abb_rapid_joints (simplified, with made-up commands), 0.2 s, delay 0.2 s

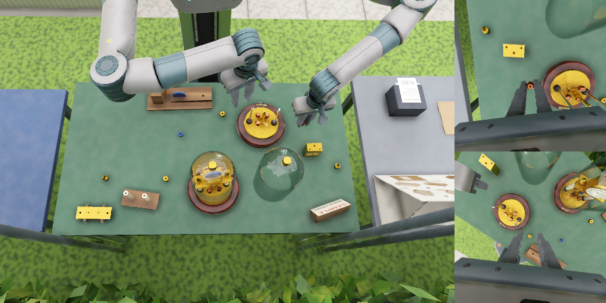R joints 92 10 -80 106 -86 99 -104, 496 58 268, 1 1 -100, 36 -93 0, 36. L joints 100 52 -116 116 87 -70 67, 535 293 112, 0 0 -100, 8 -100 0, 18. Torso joints 737. Base. Camera 987 -84 1189, -33 8 -94, 14 99 3
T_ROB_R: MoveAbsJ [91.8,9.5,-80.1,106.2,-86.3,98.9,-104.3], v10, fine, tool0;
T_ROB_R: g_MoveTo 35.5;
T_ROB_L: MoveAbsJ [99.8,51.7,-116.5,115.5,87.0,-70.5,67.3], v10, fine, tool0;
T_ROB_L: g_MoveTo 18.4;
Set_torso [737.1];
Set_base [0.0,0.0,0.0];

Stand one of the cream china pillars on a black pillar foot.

T_ROB_R: MoveAbsJ [90.0,22.8,-80.6,108.8,-87.5,98.9,-102.9], v300, fine, tool0;
T_ROB_L: MoveAbsJ [104.1,43.5,-112.1,118.6,93.2,-74.5,96.3], v300, fine, tool0;
T_ROB_L: g_MoveTo 0.3;
Set_torso [738.1];
Set_base [-0.1,0.1,0.0];
